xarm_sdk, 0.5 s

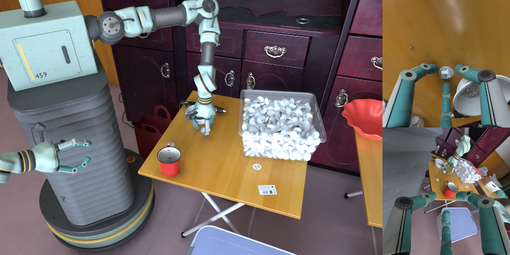R 339 19 766, -26 90 -34, 95 29 5, 46, tips 0 -31 147, 27 16 146, -27 16 147. L 198 504 570, -8 1 -100, -66 -75 5, 41, tips 0 29 147, 24 -14 147, -24 -14 147. Camera 1108 68 1410, -71 29 -64, 41 91 -3
right.set_servo_cartesian([339.4, 19.4, 766.5, 172.1, -69.8, 114.5])
right.set_gripper_position(275)
right.move_thumb(0.0, -31.1, 146.6)
right.move_index(26.7, 15.6, 146.5)
right.move_middle(-26.7, 15.6, 146.5)
left.set_servo_cartesian([198.0, 504.2, 570.0, 177.3, 3.5, -41.4])
left.set_gripper_position(243)
left.move_thumb(0.0, 28.6, 147.0)
left.move_index(24.4, -14.0, 146.8)
left.move_middle(-24.5, -14.0, 146.7)

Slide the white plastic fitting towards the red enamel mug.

right.set_gripper_position(276)
right.move_thumb(0.0, -31.5, 146.6)
right.move_index(27.0, 15.9, 146.6)
right.move_middle(-27.0, 15.9, 146.6)
left.set_servo_cartesian([198.2, 503.8, 560.2, 177.3, 3.5, -41.4])
left.set_gripper_position(246)
left.move_thumb(0.0, 28.9, 147.0)
left.move_index(24.8, -14.1, 146.9)
left.move_middle(-24.8, -14.1, 146.8)
